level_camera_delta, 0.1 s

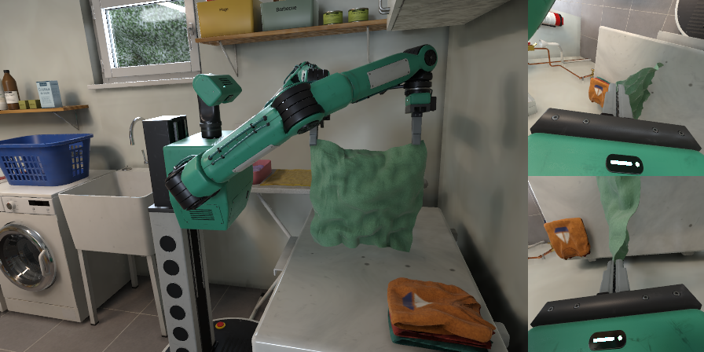R 400 188 966, -3 99 -13, 24 14 96, 2. L 132 189 1038, -14 82 -56, 20 58 79, 2. Base. Camera 551, -2 26 97, 100 6 0

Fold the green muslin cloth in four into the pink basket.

R500500500500500500498 L501501501500500500498 B500500500
